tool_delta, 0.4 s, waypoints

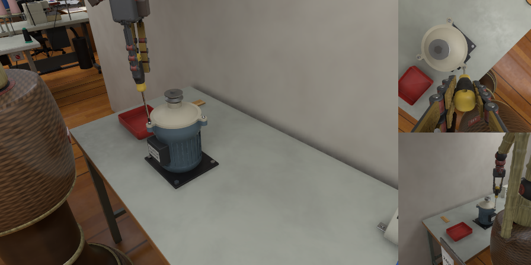R -170 253 699, -1 100 0, -11 0 -99, 31. Base. Camera 623, -3 55 83, 100 5 0

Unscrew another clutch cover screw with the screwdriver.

R503504501499500390469 B500500500
